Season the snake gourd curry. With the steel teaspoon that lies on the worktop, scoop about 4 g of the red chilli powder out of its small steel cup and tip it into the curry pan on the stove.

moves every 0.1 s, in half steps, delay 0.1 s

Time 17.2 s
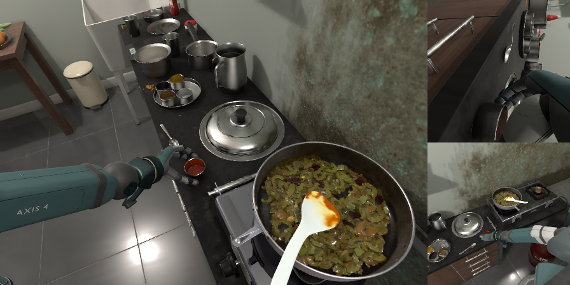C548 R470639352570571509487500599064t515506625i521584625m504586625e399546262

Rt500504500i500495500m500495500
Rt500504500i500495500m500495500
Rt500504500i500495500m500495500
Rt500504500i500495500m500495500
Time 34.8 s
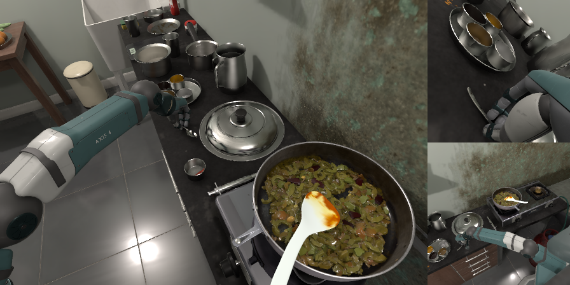C548 R458641400505600498540500592005t516535624i521556626m504554625e407582294

hold
hold
hold
Rt500506498i499494498m500499500
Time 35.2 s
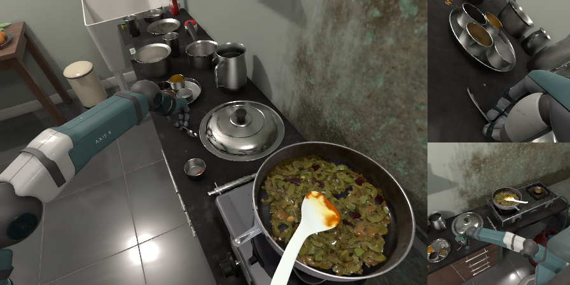C548 R458641400505600498540500592004t516535624i521556626m504553625e407582294

Rt501512496i499491496m500497498
Rt502517494i499488495m500495498
Rt502514495
Ri500492497m500495498
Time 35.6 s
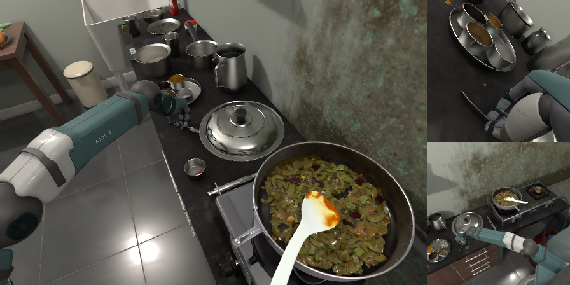C548 R458641400505600498540500592000t516539623i521553624m504552625e407582294

hold
R500498500m501494497
R500492500i499491497
R500486500
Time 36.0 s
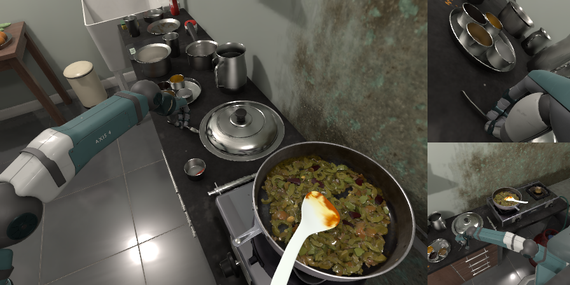C548 R458640400505600498540500592000t516539623i521553625m505552625e407582294

R502476496502504502500
R503470492504508504500
R504466485511514505500
R508464481515520508500
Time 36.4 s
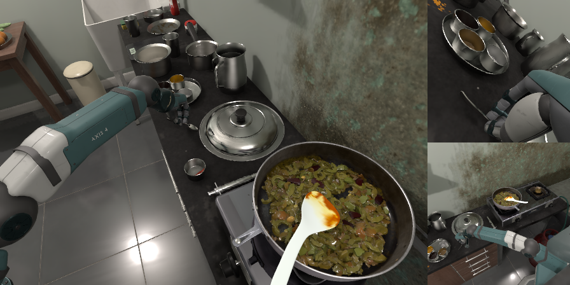C548 R459635398502600502545497589000t516539623i521552625m505552625e407577292

R511466477517524510500
R513468474518526512500
R513470472519526512500
R513470470519526510500
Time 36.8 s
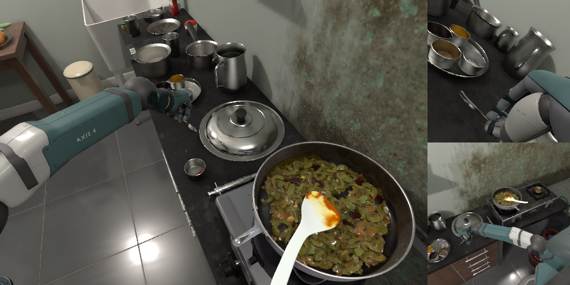C548 R461629395497599514559491580000t516539623i521552625m505552625e406569286

R512472468521524510500
R512476466523522507500
R508480467526518501500
R504482467530514497500
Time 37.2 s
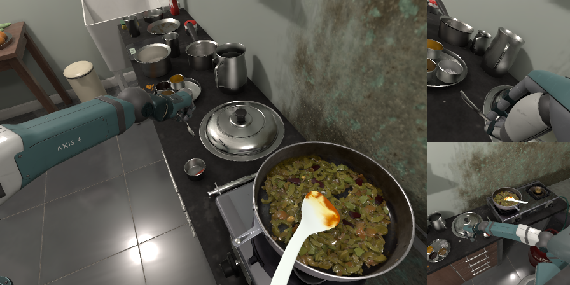C548 R463623389494595531573483567000t516539623i521552625m505552625e404559278

R502486466532512494500
R502488464532512494500
R500490464532510494500
R498490464531508492500
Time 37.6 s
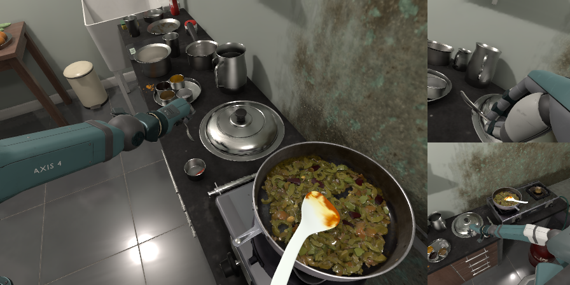C548 R464620382501585553577466554000t516539623i521552625m505552625e400551270

R496490464533508492500
R498492462534508494500
R497494460534508494500
R495494460533506492500
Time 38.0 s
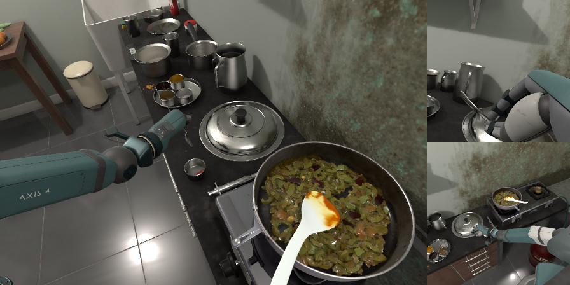C548 R463617374510567573578449536000t516539623i521552625m505552625e398546264

R495494460533506492500
R495496460533504492500t501512496m500493496
R495498460535504492500
R493500459535504492500
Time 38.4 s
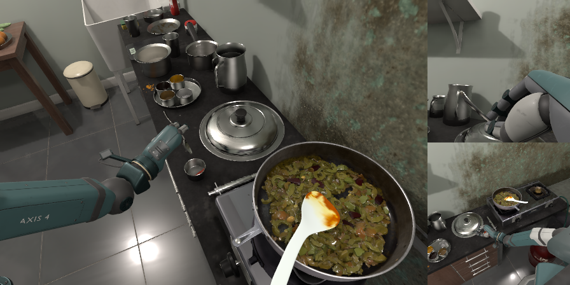C548 R463615367516549586576438522000t516539623i521552625m505551624e399546263

R493502459533502492500
R493508460531502492500
R496514468527502493500
R497522476519500492500
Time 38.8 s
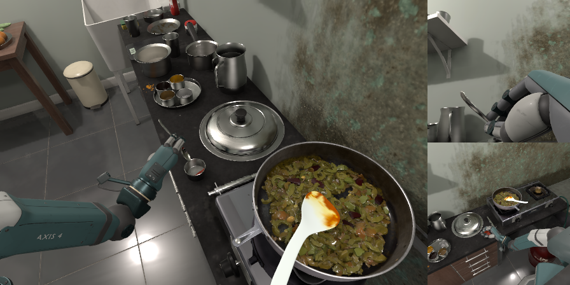C548 R461616358519527594572431505000t516539623i521552625m505551624e403549266

R498522484511500495500
R501520492506500497500
hold
R500504500
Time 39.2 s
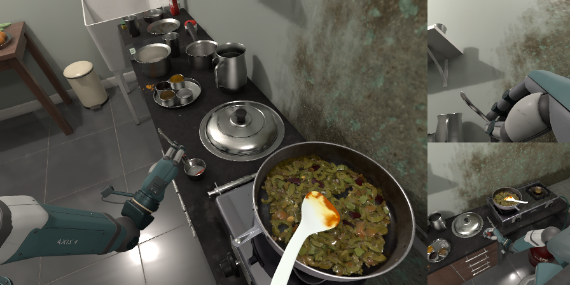C548 R461620355521519596570428499000t516539623i521552625m505551624e407554270

hold
hold
R502508500506500499500
R504518498510500499500
R506528499510500499500
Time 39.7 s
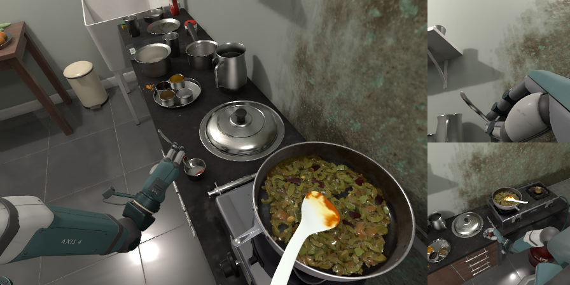C548 R462622355520515597570428497000t516539623i521552625m505551624e409557273

R504530500508500497500
R502528500501502494500
R502524500495504491500
R502516500490506483500
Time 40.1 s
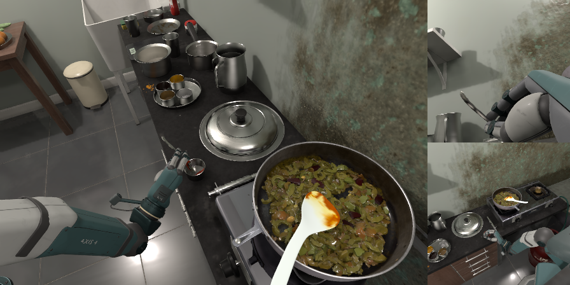C548 R462627355522513597567426495000t516539623i521552625m505551624e412562276

R502510502488508479500
R502508502487510477500
R502508502488510479500
R502508502488508481500
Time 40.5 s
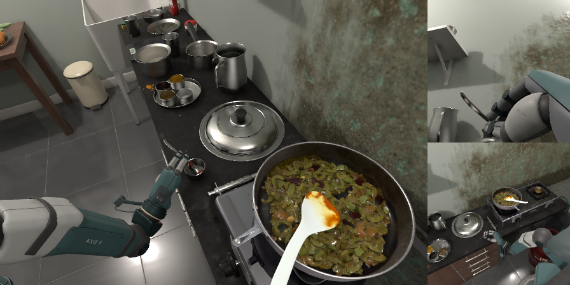C548 R463630356531518593554416498000t516539623i521552625m505551624e413565278

R502506502488508481500
R500504504486508482500
R497500506486506483500
R495496509488506483500
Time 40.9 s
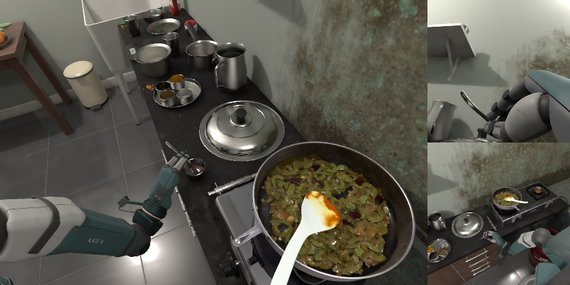C548 R464631356538522590543410503000t516539624i521552625m505551624e413565278

R493494509488506483500
R493492509486506483500
R491490509486506483500
R491486509488504485500
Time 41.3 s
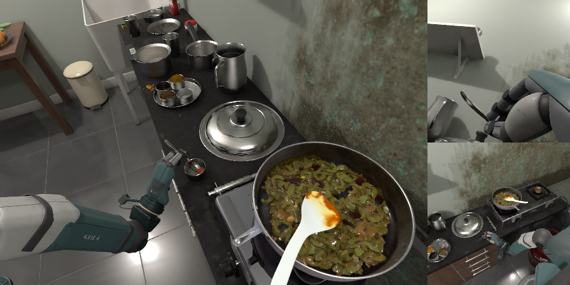C548 R463629358546525585531406511000t516539624i521552625m505551624e411563278

R491482507491502489500
R491482505493502493500
R493486505495500494500
hold
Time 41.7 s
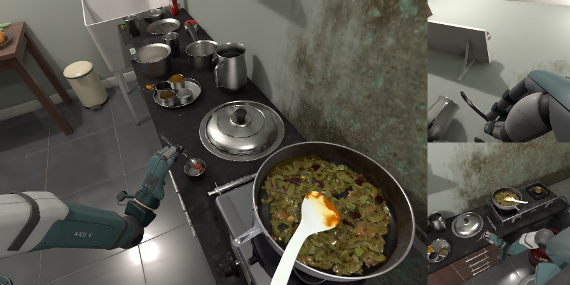C548 R461626359549527583525405516000t516539624i521552625m505551624e409561277

hold
hold
hold
hold
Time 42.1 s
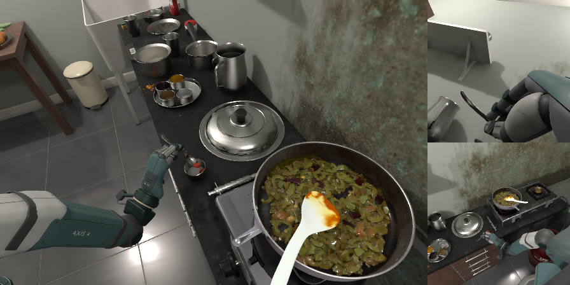C548 R461626360549527583525404516000t516539624i521552625m505551624e408560277

hold
R500498500498502496500
R498494502493502495500
R500486504489504493500
R508476503485506490500
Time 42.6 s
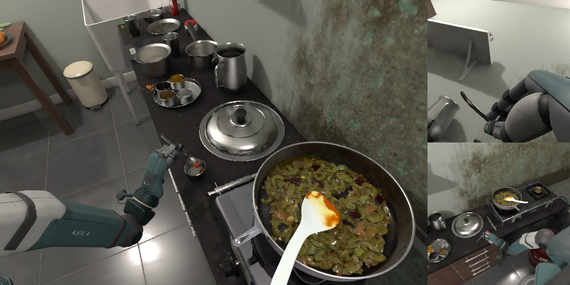C548 R461625360551528581522404519000t516539624i521552625m505551624e407559276

R522460499487508489500
R536442494489510491500
R549426486491510495500
R556418481494512497500
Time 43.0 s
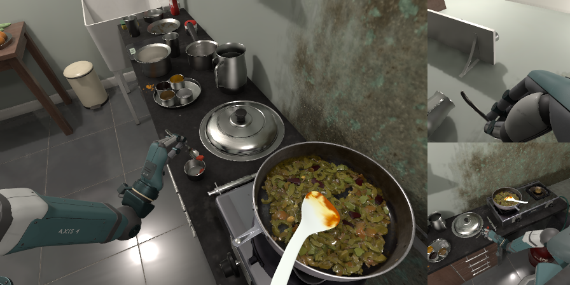C548 R467616359558532575517405527000t516539624i521552625m505551624e404552268

R562414479496512496500
R564414479498512498500
R564414479498512498500
R566418478498512498500
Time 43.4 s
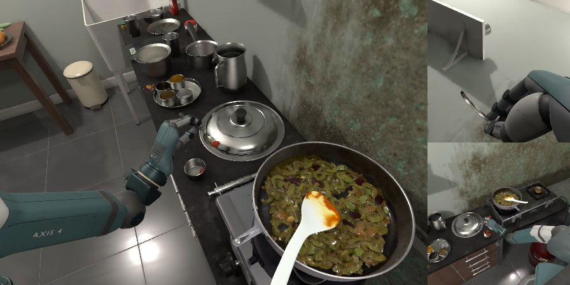C548 R479600356564533570518406528000t516539624i521552625m505551624e402547261

R572432476500512500500
R577448471502512504500
R583466468505510507500
R587480466507510511500
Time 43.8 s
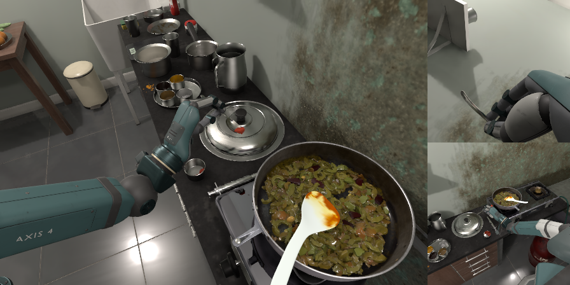C548 R496584350570534563522406526000t516539624i521552625m505551624e403544255

R590490463510510513500
R592492461510510513500
R592492461510510513500
R590492461512510513500
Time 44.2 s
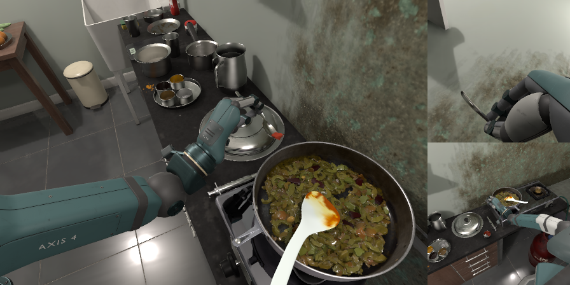C548 R515582343571537561533407518000t516539624i521552625m505551624e411548255

R578494465514508515500
R565492468516504516500
R545488473518502518500
R529490476523500522500
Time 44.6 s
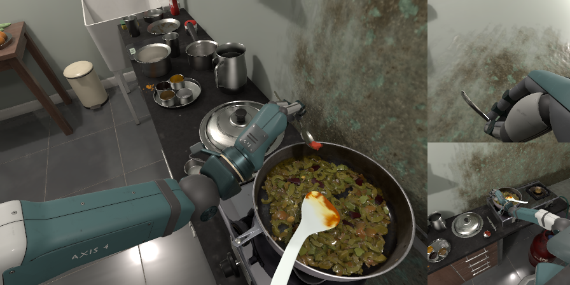C548 R529581337569538561542410508000t516539624i521552625m505551624e416551255

R518488480525498523500
R512488484527496523500
R510490485527496523500
R510492483527498523500
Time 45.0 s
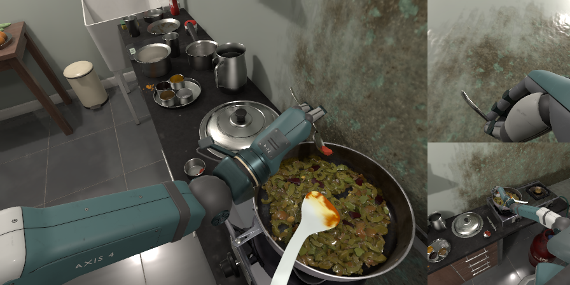C548 R534578333561537570559419492000t516539624i521552625m505551624e417551253

R512492482527498523500
R512492482527498523500t500512495
R514496482527498523500
R514496482527500521500
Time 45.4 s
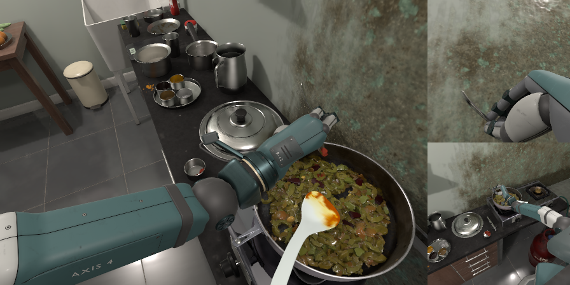C548 R536577330553532578572434478000t516539623i521552625m505551624e417550251

R516498480527500521500
R516500480527500523500
R514502480527500523500
R514502480529500521500
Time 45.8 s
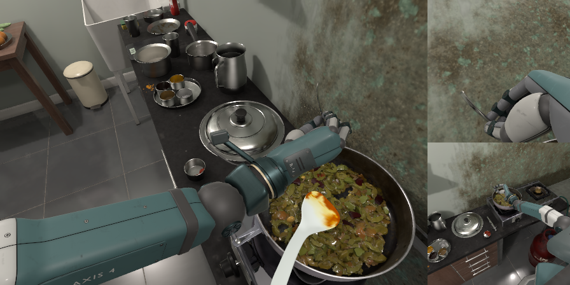C548 R538576327549525584580449468000t516539623i521552625m505551624e418551251

R516504478529502521500
R516506478527502521500
R514506480524502519500
R510506485522502518500
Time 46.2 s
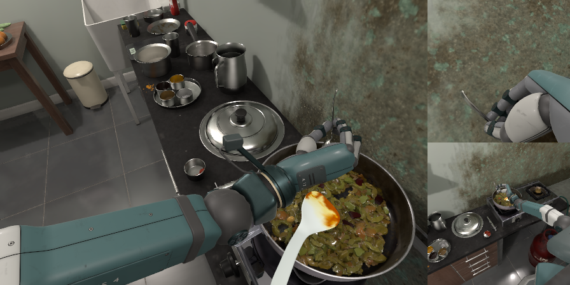C548 R542577322546514588587473459000t516539623i521552625m505551624e419551249

R507504489516502512500
R505502491509502507500
R504502496504500504500
hold
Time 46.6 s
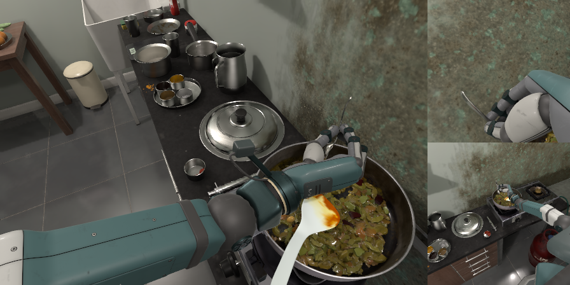C548 R543577320545508589588484456000t516539623i521552625m505551624e420551249

hold
hold
R490496503498500498500
R477494511496498496500
R456492523491494495500
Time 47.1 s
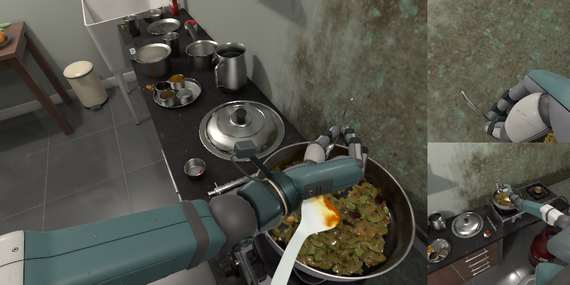C548 R543578321545508589589484456000t516539623i521552625m505551624e419551249

R439490533489492493500
R424486541485490492500
R413486546483488490500
R409486549483486490500
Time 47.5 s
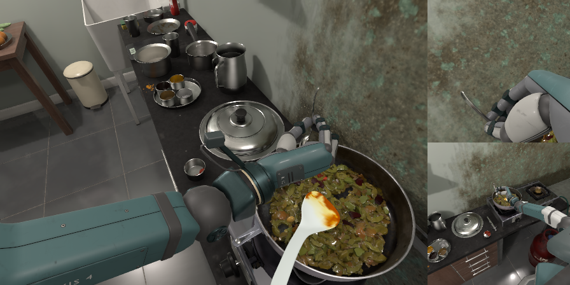C548 R528575328540515590590475464000t516539623i521552625m505551624e410545248

R407486551482486488500
R407488551484486488500
R407494549486486487500
R410510543488486487500
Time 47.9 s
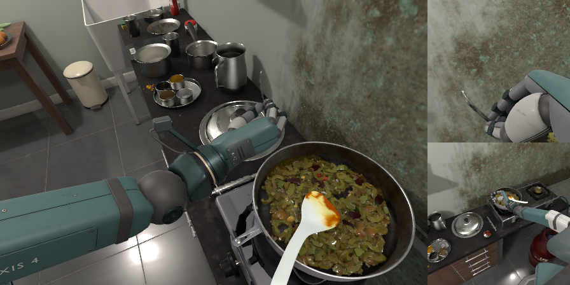C548 R511573337534522592590465475000t516539623i521552625m505551624e402541247

R414526538492486485500
R419546534498488484500
R423562529502488484500
R426572525504490483500
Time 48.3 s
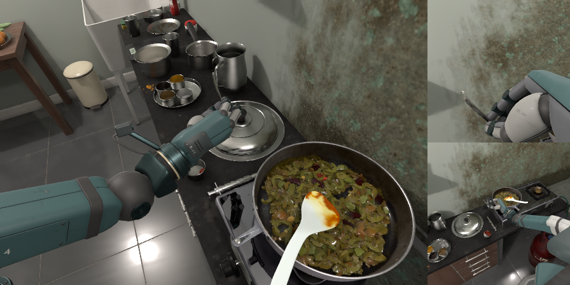C548 R493578344528524593588454486000t516539623i521552625m505551624e397539247

R428574522506490481500
R428576522508490481500
R428578522508490483500
R434580520506490485500
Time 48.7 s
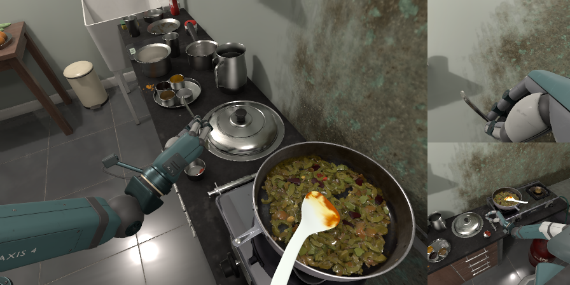C548 R476596349523516596581442490000t516539623i521552625m505551624e401544257

R440582517507492487500
R453578513507492489500
R469568510
R483550506502498496500
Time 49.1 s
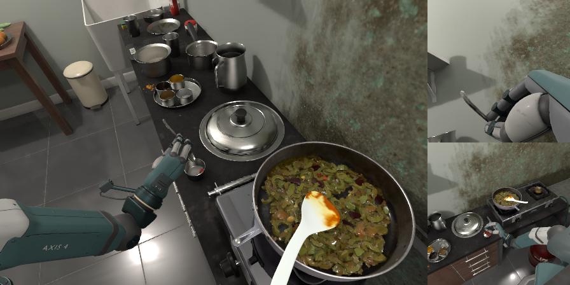C548 R465612352519510598576435492000t516539623i521552625m505550624e407553268

R492532503
R498518502
Rt500512497m500493496
hold
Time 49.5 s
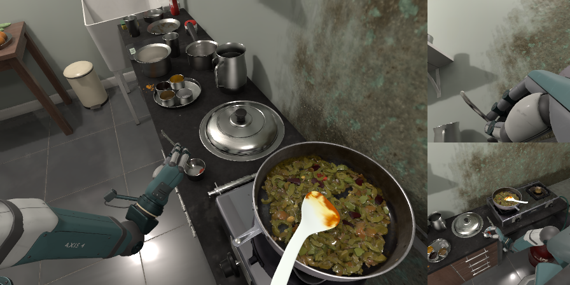C548 R464618353518509598575434492000t516539623i521552625m505550624e409556271

hold
R500508500500500498500
R500520500
R500528502502500496500
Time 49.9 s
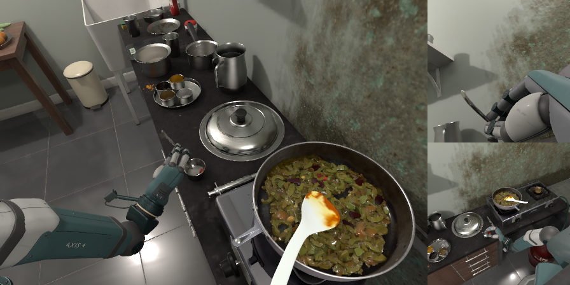C548 R464619353518509598574434492000t516538624i521552625m504550624e410557272

R500532502
R500528500500502496500
R498522500495502493500
R494516501490506483500
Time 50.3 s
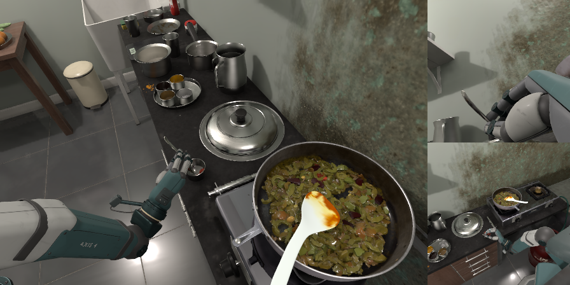C548 R464626353520509598572431492000t516538624i521552625m504550624e413562276

R492512501485508476500
R492510501483510474500
R494512503483510472500
R496512504483512472500
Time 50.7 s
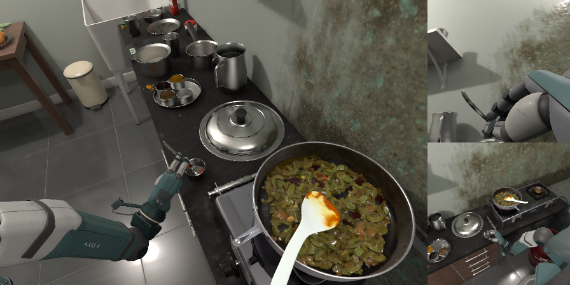C548 R463628353527514595561421495000t516538624i521552625m504550624e413564277

R497510506483510474500
R495506509483510478500
R495502509484508480500
R493498509486508480500
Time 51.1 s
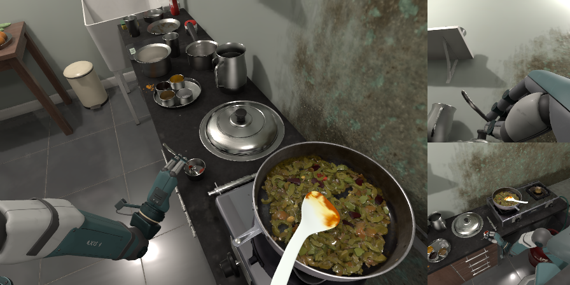C548 R462631354537520591544410501000t516538624i521552625m504550624e413565278

R493494509486506482500
R493492511484506482500
R493492511484506482500t500513495m501495497
R493490513484506482500
